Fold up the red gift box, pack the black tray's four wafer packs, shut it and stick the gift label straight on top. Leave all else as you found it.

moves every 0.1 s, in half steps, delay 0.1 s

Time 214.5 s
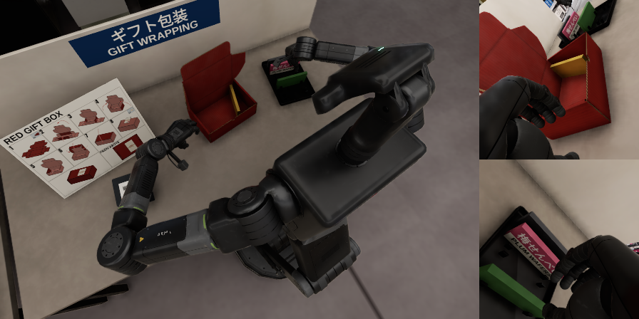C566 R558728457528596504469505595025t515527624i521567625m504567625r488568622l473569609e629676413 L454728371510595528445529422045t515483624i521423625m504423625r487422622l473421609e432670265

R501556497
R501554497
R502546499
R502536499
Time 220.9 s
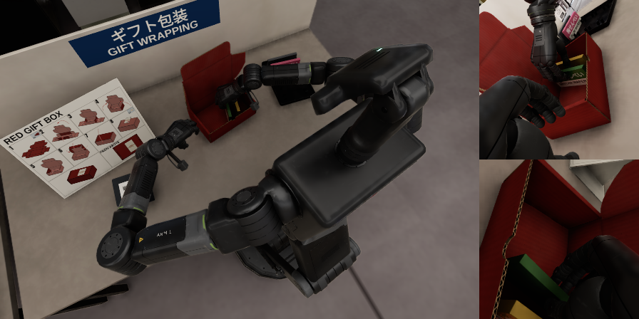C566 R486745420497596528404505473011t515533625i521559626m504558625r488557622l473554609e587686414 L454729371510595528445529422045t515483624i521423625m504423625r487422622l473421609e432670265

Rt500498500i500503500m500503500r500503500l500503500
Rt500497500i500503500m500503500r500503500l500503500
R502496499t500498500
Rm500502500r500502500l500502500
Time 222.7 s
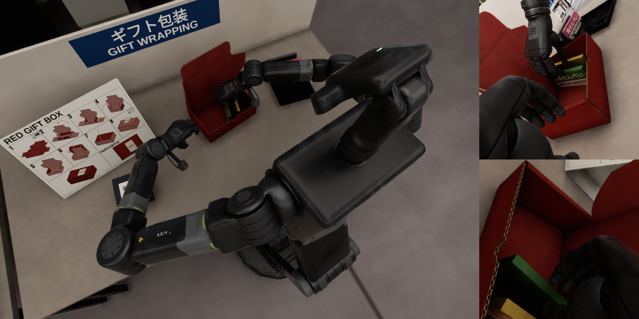C566 R487739420498596528404505473018t515530625i521563626m504563625r487564622l473566609e588685415 L454729371510595528445529422045t515483624i521423625m504423625r487422622l473421609e432670265

R529414503500512500500
R558436526500528500500
R586472550499544498500
R598494565499554498500e576490505
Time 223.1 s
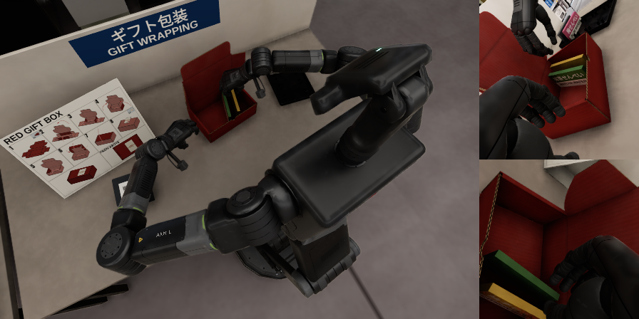C566 R495725424502596528401505487018t515530625i521563626m504563625r487564622l473566609e594679418 L454729371510595528445529422045t515483624i521423625m504423625r487422622l473421609e432670265

R600500571499558498500
R600504571499558498500
R599504569499556498500
R596502572499558498500
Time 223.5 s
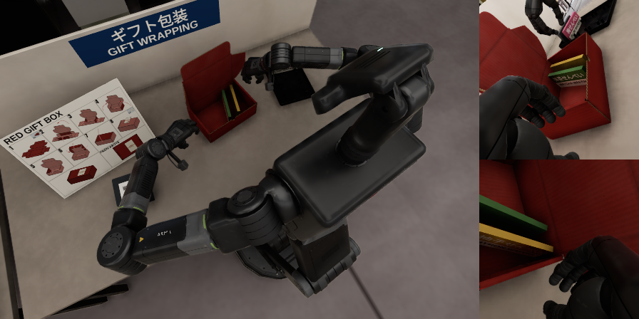C566 R516725438514596524404506529018t515530625i521563626m504563625r487564622l473566609e610678418 L454729371510595528445529422045t515483624i521423625m504423625r487422622l473421609e432670265

R592502578499558496500
R584502587499558496500
R574500595499558498500
R560498604499558498500e492488507
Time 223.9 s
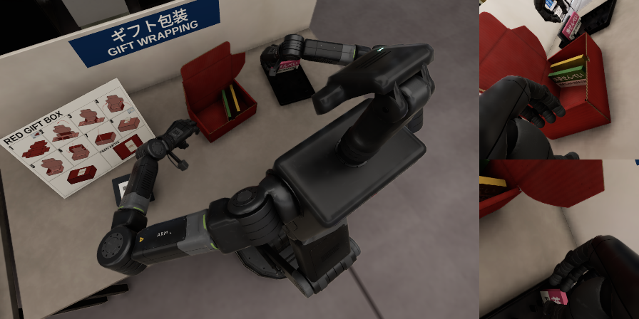C566 R535726456523596514425508566018t515530625i521563626m504563625r487564622l473566609e619677417 L454728371510595528445529422045t515483624i521423625m504423625r487422622l473421609e432670265

R550498610499558498500
R540496607501554497500
R533498592501546497500
R524498568501534497500
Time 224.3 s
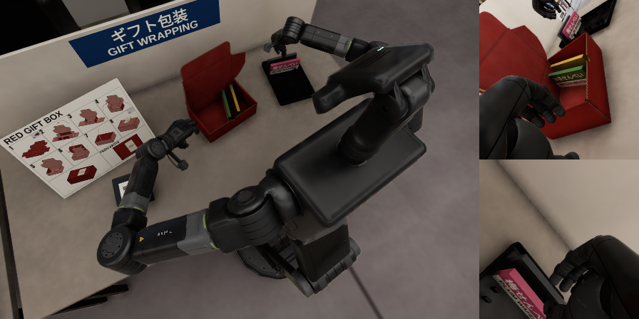C566 R546726478528596503458510590018t515530625i521563626m504563625r487564622l473566609e615675419 L454729371510595528445529422045t515483624i521423625m504423625r487422622l473421609e432670265

R516498543502522499500
R509496520
hold
R502498499500500500500
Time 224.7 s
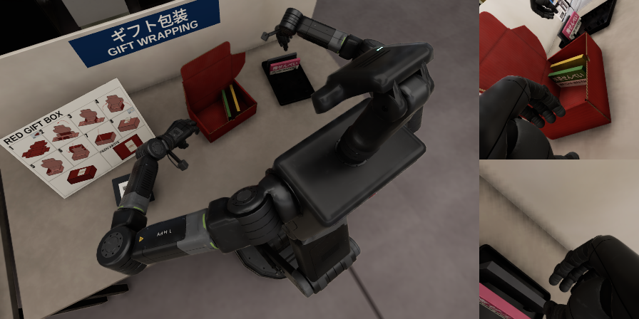C566 R549726486529596499471510595018t515530625i521563626m504563625r487564622l473566609e609674420 L454728371510595528445529422045t515483624i521423625m504423625r487422622l473421609e432670265

hold
hold
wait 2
R499498498
hold
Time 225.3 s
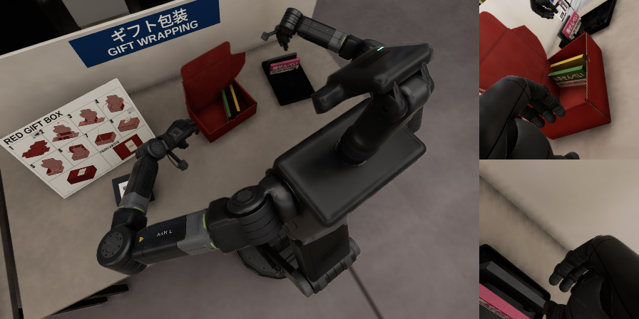C566 R549726486529596499471510595018t515530625i521563626m504563625r487564622l473566609e609675420 L454729371510595528445529422045t515483624i521423625m504423625r487422622l473421609e432670265

R499498498
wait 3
R501510497
R501524497500502500500
R500540500497502499500
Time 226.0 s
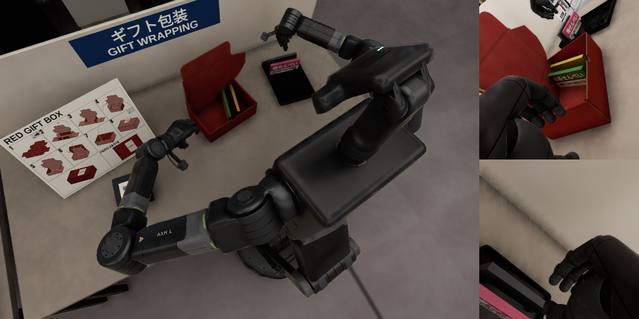C566 R549727486529596499471510595018t515530625i521563626m504563625r487564622l473566609e608675420 L454728371510595528445529422045t515483624i521423625m504423625r487422622l473421609e432670265

R498546501497502499500
R500546500
R500538500500502500500
R502528499
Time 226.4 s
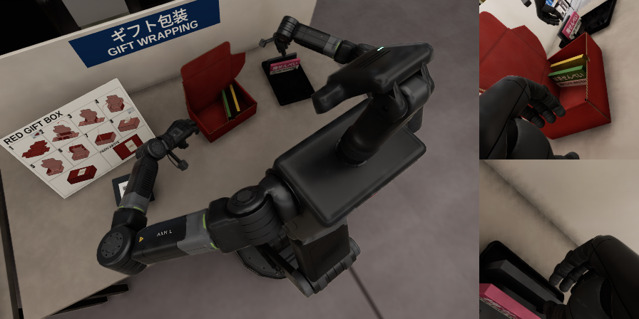C566 R548737486530595497472512595018t515530625i521563626m504563625r487564622l473566609e605678419 L454729371510595528445529422045t515483624i521423625m504423625r487422622l473421609e432670265

R501524497
R501524497
R502520499
R502510499
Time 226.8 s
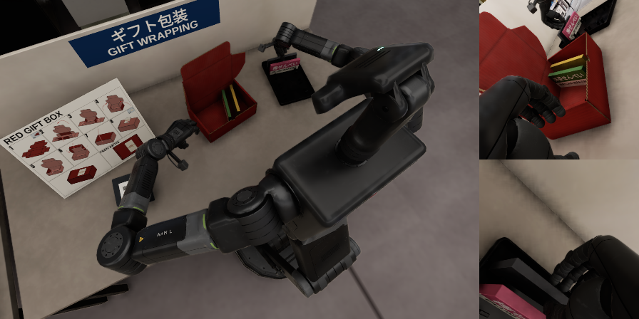C566 R548743486530595496473512596018t515530625i521563626m504563625r487564622l473566609e603681417 L454728371510595528445529422045t515483624i521423625m504423625r487422622l473421609e432670265

R502502499
hold
Rt500506500i500494500m500495500r500495500l500495500
hold
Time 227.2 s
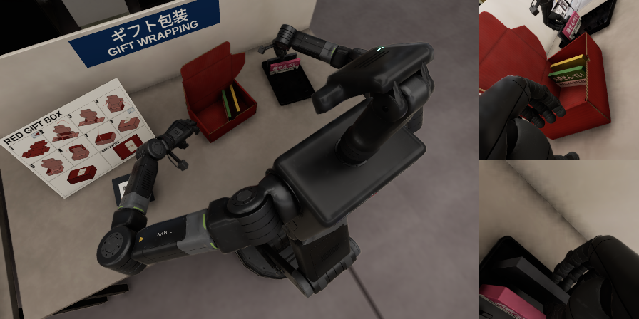C566 R548745486530595497473512596018t515530625i521563626m504563625r487564622l473566609e603681417 L454729371510595528445529422045t515483624i521423625m504423625r487422622l473421609e432670265

Rt500506500i500493500m500494500r500495500l500495500
Rt500501500i500498500r500495500l500495500
Rt501505498i500496498m500499499r500493500l500494500
Rt501510496i499495497m500499498
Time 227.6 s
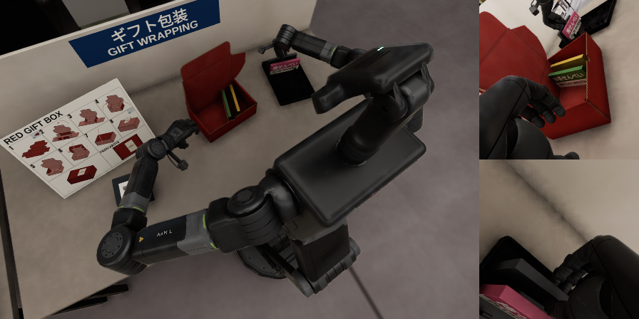C566 R548744486530595497473512596010t514533625i521558626m504558626r487558622l473559609e603681417 L454729371510595528445529422045t515483624i521423625m504423625r487422622l473421609e432670265

R501490497t501512496r500499499
R502476499m500498499r500498499e507486508
R500458500t501510497i500496499
R502446499r501497499
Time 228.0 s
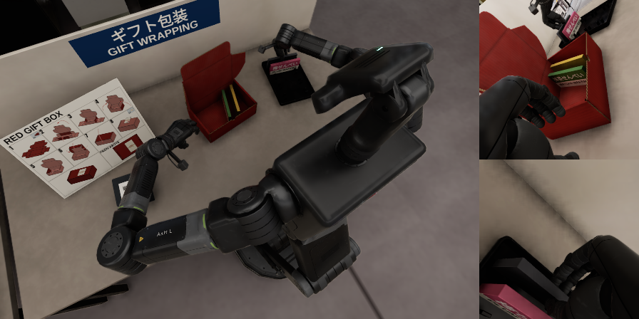C566 R548743486530595497473512596009t515534624i521558625m504558625r487557622l473555609e604680418 L454729371510595528445529422045t515483624i521423625m504423625r487422622l473421609e432670265

R499430498
R502412499i500494498
R499416498
R499436498
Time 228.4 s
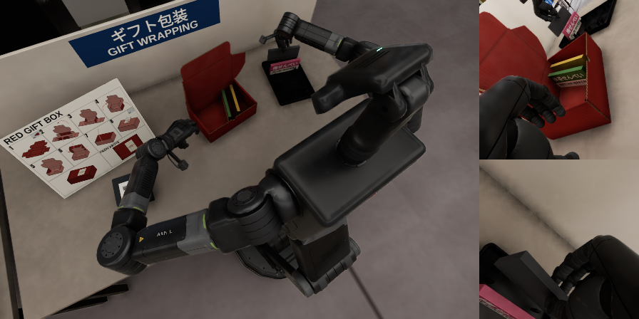C566 R548726486530595497473511596008t516535624i521559626m504558625r488556622l473555609e607674421 L454728371510595528445529422045t515483624i521423625m504423625r487422622l473421609e432670265

R501462497
R501484497t499508498
R502494499
hold
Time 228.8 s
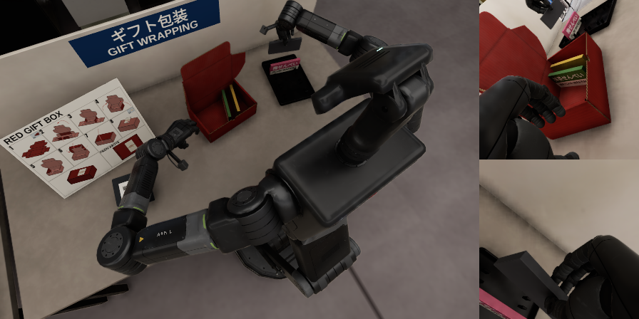C566 R548720486530595497473512596008t516535624i521559626m504558625r488556622l473555609e607672421 L454729371510595528445529422045t515483624i521423625m504423625r487422622l473421609e431670265

hold
R496496482500494500500
R488496462500484500500
R481498435500472500500
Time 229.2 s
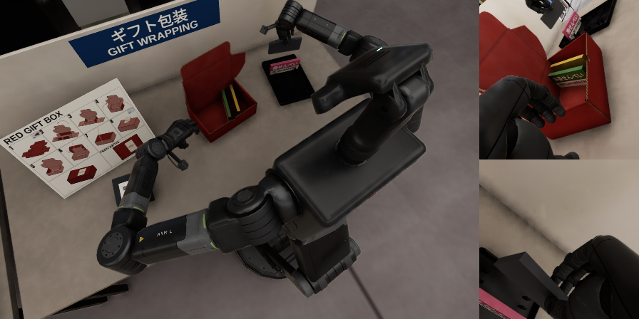C566 R548720484530595498470512595008t515535624i521559626m504558625r488556622l473555609e609673421 L454729371510595528445529422045t515483624i521423625m504423625r487422622l473421609e432670265

R475498413500464500500e542502491
R467496395500456500500
R460496387500450500500
R449496387498448501500
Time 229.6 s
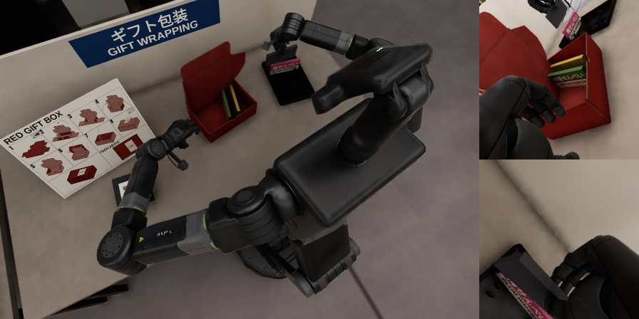C566 R541720465529595507445511583008t515535624i521558626m504558625r488556622l473555609e617674419 L454728371510595528445529422045t515483624i521423625m504423625r487422622l473421609e432670265

R439496394498448501500
R423496402498446501500
R414498414500446500500
R408496420500448500500t498508497e441506506
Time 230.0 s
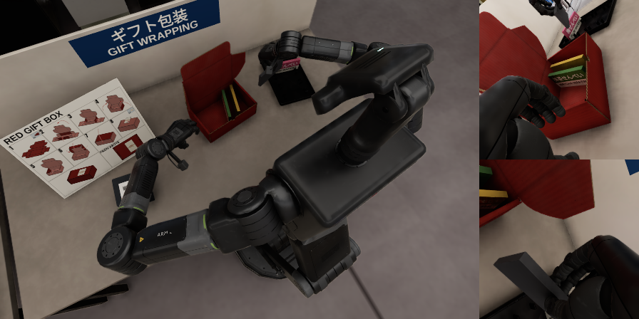C566 R529719446525595516420511559008t515535624i521558626m504558625r488556622l473555609e615676418 L454728371510595528445529422045t515483624i521423625m504423625r487422622l473421609e432670265

R405494426500450500500e432502507
R405494430500450500500
R404496428498448501500
R405496430498450501500
